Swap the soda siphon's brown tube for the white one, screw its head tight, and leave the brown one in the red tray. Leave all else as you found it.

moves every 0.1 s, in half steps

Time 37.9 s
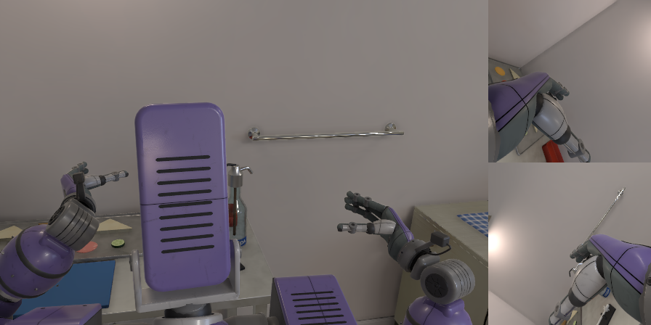C520 R556592448406488533535486593096t515488623i521606624m504606625r487607622e582676396 L421583474541495591591496459096t515512623i521394624m504394625r487393622e375641413

hold
R500496500 L500496500
R500490500e505488488 L500488500e519508513
R502478499e508476478 L500478497e535510520
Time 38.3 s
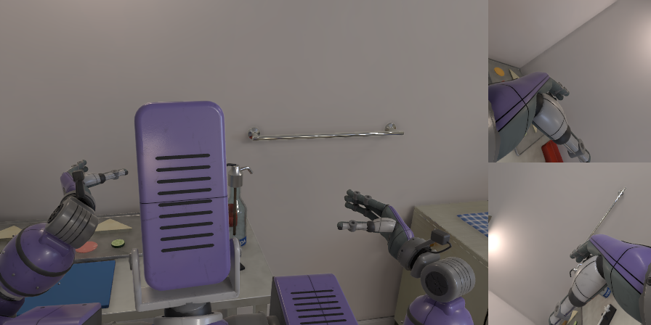C520 R556590448406488533534486593096t515488623i521606624m504606625r487607622e582675395 L421582474541495591591496459096t515512623i521394624m504394625r487393622e377641414

R500468497e508466475 L500468497e540502519
R500460497e509458479 L502460499e537488516
R499450498e513450481 L500448500e538478517
R500444500e516444484 L500442500e538470520
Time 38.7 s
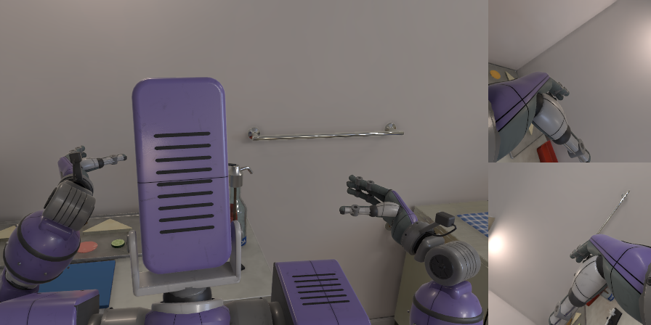C520 R556581447406488533534486593096t515488623i521606624m504606625r487607622e585665391 L421572474541495591591496459096t515512623i521394624m504394625r487393622e385639418

R500448500e512448487 L500448500e533468514
R500450500e508450491 L500450500e527468511
R500454500501500502500e504454492 L500454500503500500500e525470505
R500454500e505454493 L500454500e524468506
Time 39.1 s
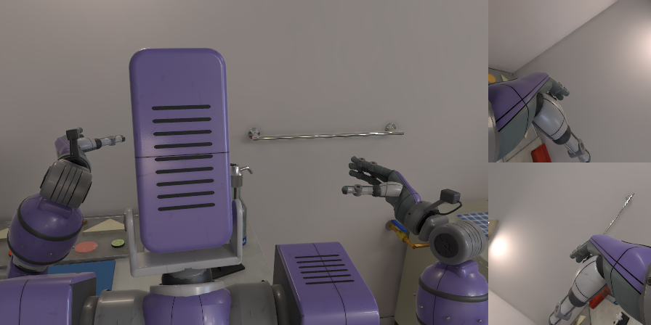C520 R556570447406487533534486593096t515488623i521606624m504606625r487607622e587655389 L421561474541495591591497459096t515512623i521394624m504394625r487393622e391632421

R500458500e505456493 L500458500e521468506
R500460500e503458495 L500460500e519468504
R500456500e503456495 L500456500e521466506
R500458500e503456495 L500458500e521466503
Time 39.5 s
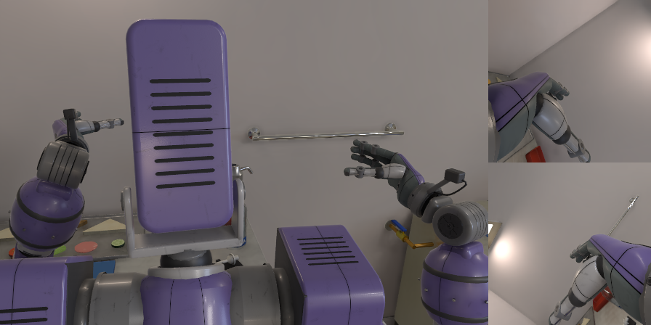C520 R556561447406487533534486593096t515488623i521606624m504606625r487607622e588645387 L421552473541494591591497459096t515512623i521394624m504394625r487393622e396625422

R500462500e500460494 L500462500e518468500
R502458499502500499500e500458494 L502458499e520466502
R502456499e500456494 L502456499e521464500
R500452500e503450495 L499452498e524460501
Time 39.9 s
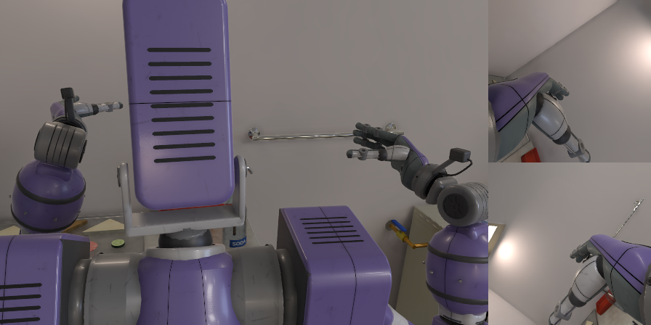C520 R556552447406488533534485593096t515488623i521606624m504606625r487607622e588636386 L421543473541494591591497459096t515512623i521394624m504394625r487393622e400618422

R500458500e502454493 L499456498e524464498
R500456500e501456492 L500456500e524464498
R500458500e498456491 L500456500e526466494
R500456500e498454491 L500456500e530464493
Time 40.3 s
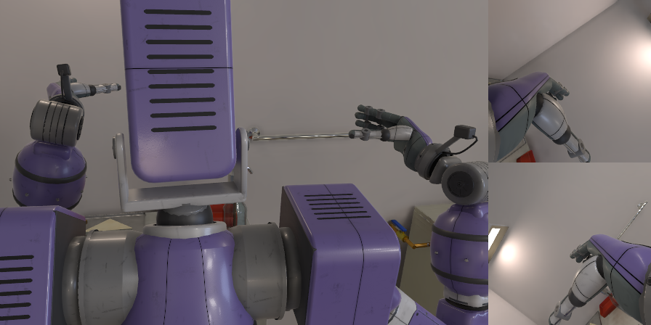C520 R556543447406488533534485593096t515488623i521606624m504606625r487607622e589626385 L421533473541494591591497459096t515512623i521394624m504394625r487393622e405610422

R500458500e498454488 L501460502e533468490
R500462500e496456485 L501464502e538470486
R500474503e489466483 L500476503e537482479
R498486504497500500500e493476485 L498488504e537490485
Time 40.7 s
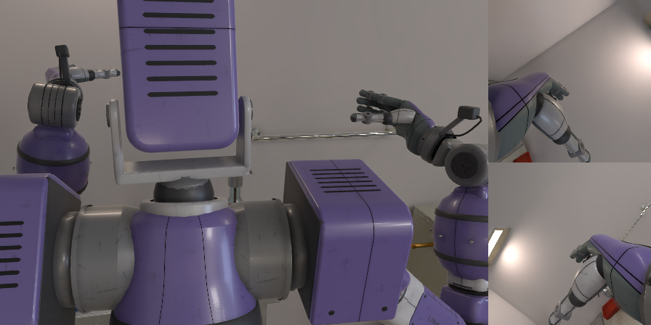C520 R556536447406488533534485593096t515488623i521606624m504606625r487607622e587618382 L421527474541494591591497459096t515512623i521394624m504394625r487393622e412604418

R498496504e499488490 L500500506497500500500e533500496
R500502503 Le519502504
L500498500
R502496499
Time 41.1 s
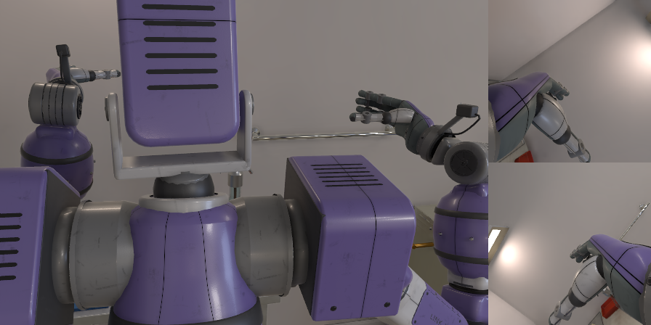C520 R556536448406488533534486593096t515488623i521606624m504606625r487607622e587616381 L421528474541496591591496459096t515512623i521394624m504394625r487393622e417605418

hold
hold
B501499501
B502496502
B504493504
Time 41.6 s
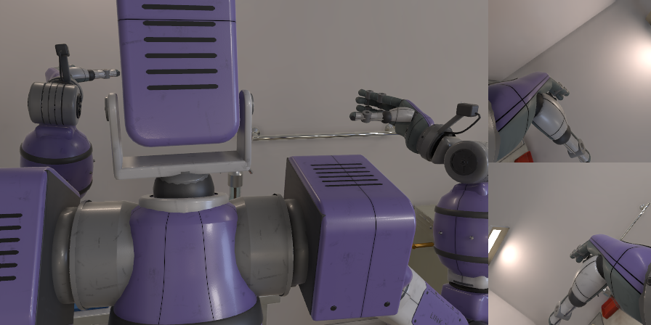C520 R556536448406488533534486593096t515488623i521606624m504606625r487607622e588616382 L420528474541495591591496459096t515512623i521394624m504394625r487393622e417604418

B506490505
B508487507
B509484509
B511482511
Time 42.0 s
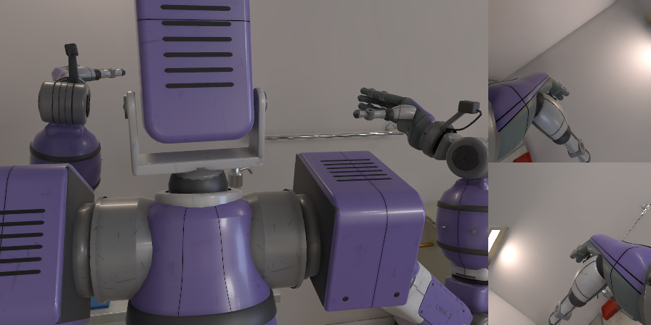C520 R559536453406488531532486594096t515488623i521606624m504606625r487607622e592616387 L423528477539495592592496461096t515512623i521394624m504394625r487393622e420604420

B512479512
B514476513
B515473514
B517472516
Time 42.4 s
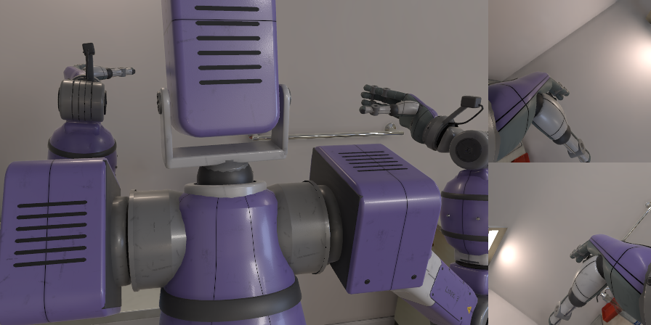C520 R564536463404488527529486595096t515488623i521606624m504606625r487607622e599616398 L427527481536495593593496464096t515512623i521394624m504394625r487393622e427604425

B518470517
B519468518
B521466519
B522464520
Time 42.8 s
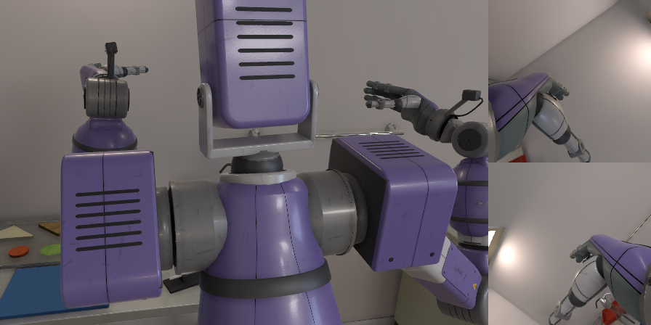C520 R570536476403488522524486596096t515488623i521606624m504606625r487607622e608616414 L432527488531495595595496469096t515512623i521394624m504394625r487393622e435604431

B522463521
B522462522
B523462522
B525460523
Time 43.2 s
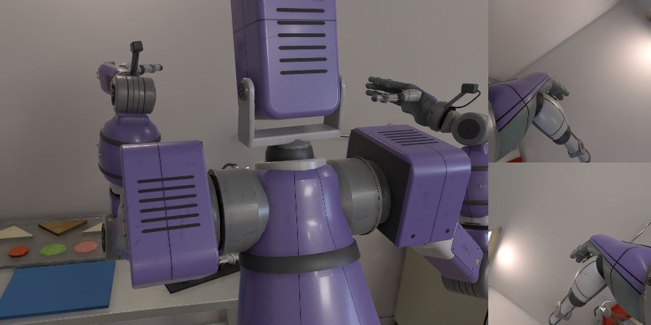C520 R576536493402488516517486597096t515488623i521606624m504606625r487607622e618616433 L438527496524495597597496475096t515512623i521394624m504394625r487393622e444604440

B525459523
B525459523
B524459523
B524460523
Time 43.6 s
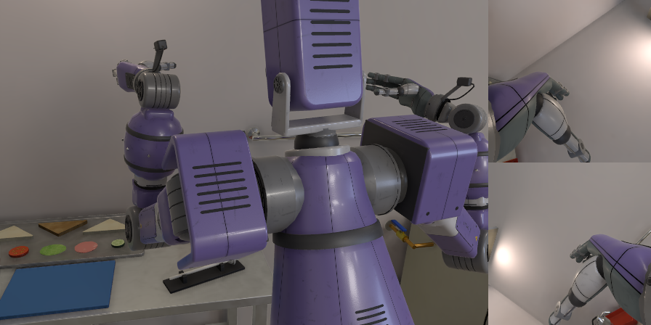C520 R582536512401488509511486598096t515488623i521606624m504606625r487607622e628616455 L444527505518495598598496482096t515512623i521394624m504394625r487393622e453604450

B524460522
B524460522
B524461522
B523462522
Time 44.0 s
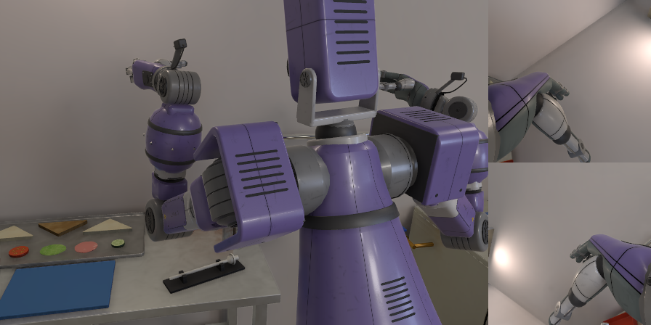C520 R585536528401488504505486599096t515488623i521606624m504606625r487607622e636616476 L448527514512495599599496488096t515512623i521394624m504394625r487393622e462604460

B522463521
B521465519
B520467519
B519468518
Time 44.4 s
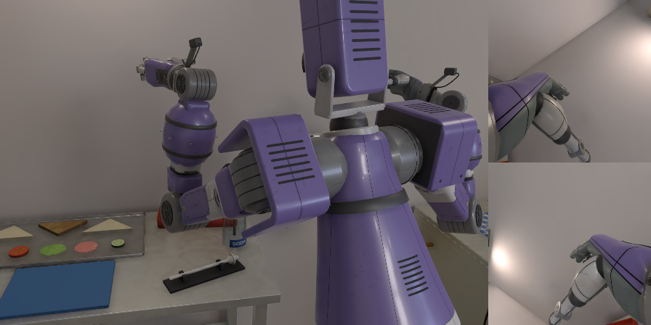C520 R589536547401488497499486599096t515488623i521606624m504606625r487607622e641616496 L453527523506495600600496494096t515512623i521394624m504394625r487393622e469604469

B518470517
B516472515
B515474515
B514477513
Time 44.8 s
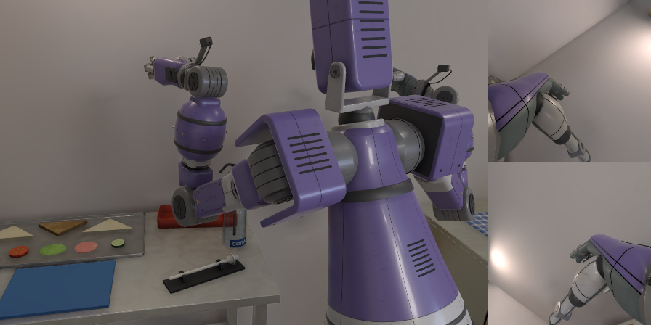C520 R590536560401488492494486599096t515488623i521606624m504606625r487607622e645616512 L455527530501495600600496499096t515512623i521394624m504394625r487393622e474604477

B513480511
B511482510
B509485509
B507488507
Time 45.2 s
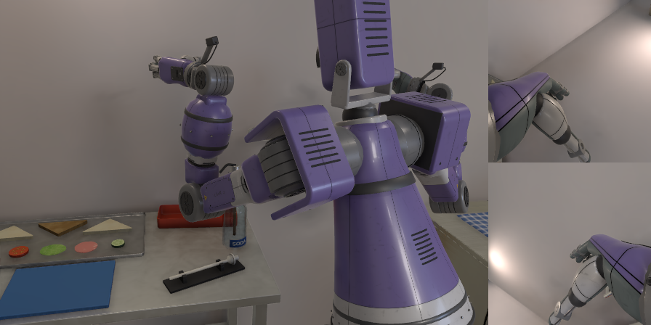C520 R590536569401488489491486599096t515488623i521606624m504606625r487607622e647616523 L457527535498495600600496502096t515512623i521394624m504394625r487393622e477604482

B505491505
B503494503
hold
B501499501
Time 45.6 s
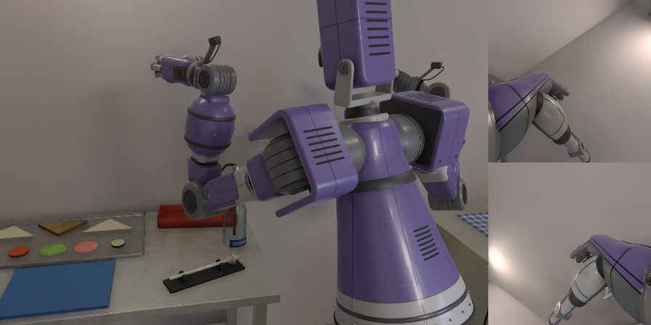C520 R591536572401488488490486598096t515488623i521606624m504606625r487607622e648616526 L457527537497495600600496503096t515512623i521394624m504394625r487393622e479604484

B501499501
B502497501
B502496502
B503495503
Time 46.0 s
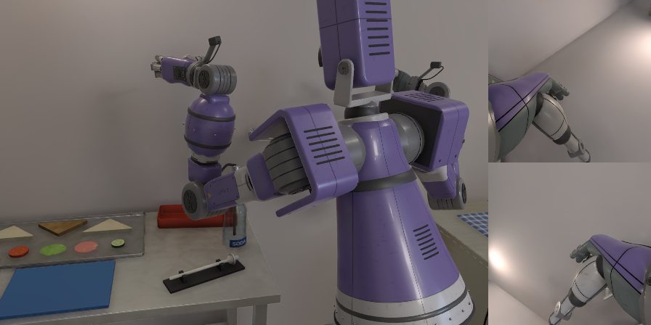C520 R591536573401488488490486598096t515488623i521606624m504606625r487607622e648616527 L457527537496495600600496503096t515512623i521394624m504394625r487393622e479604485

B504494503
B505493503
B506492504
B506492505
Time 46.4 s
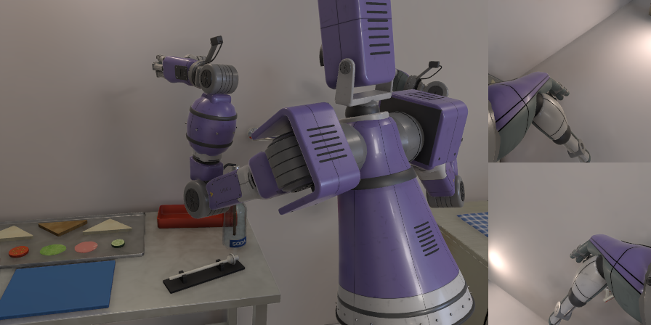C520 R591536576402488487489486598096t515488623i521606624m504606625r487607622e649616531 L458527539495495600600496504096t515512623i521394624m504394625r487393622e480604487

B506491505
B506491504
B506491504
B506492504
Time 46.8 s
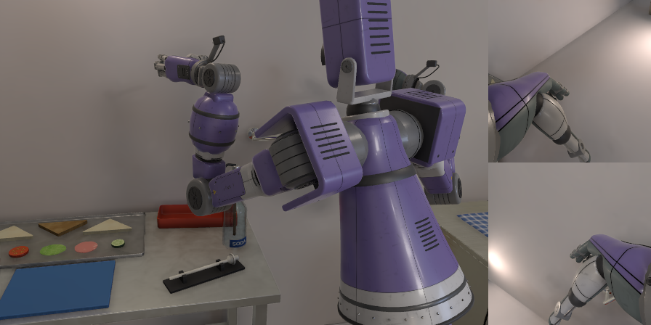C520 R591536581402488486487486598096t515488623i521606624m504606625r487607622e649616537 L459527542494495600600496506096t515512623i521394624m504394625r487393622e481604490

B506492505
B505492504
B505493504
B504494503
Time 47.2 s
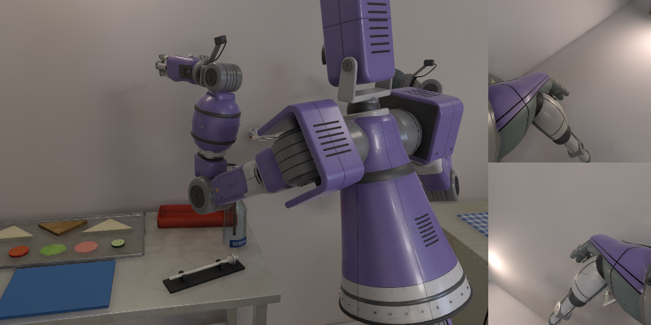C520 R591536585402488484486486598096t515488623i521606624m504606625r487607622e650616541 L459527544493495600600496507096t515512623i521394624m504394625r487393622e482604493

B503495503
B503496502
hold
hold
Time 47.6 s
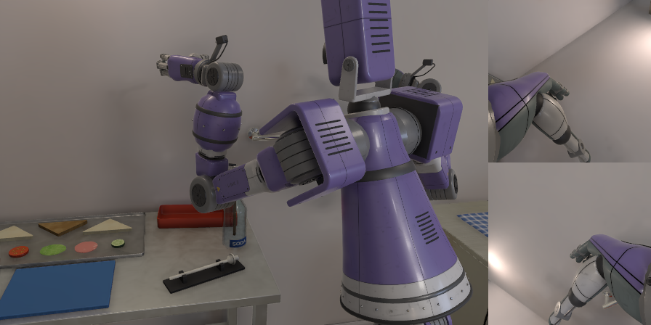C520 R591536587402488484485486598096t515488623i521606624m504606625r487607622e650616544 L459527546492495600600496508096t515512623i521394624m504394625r487393622e482604494

hold
hold
hold
hold
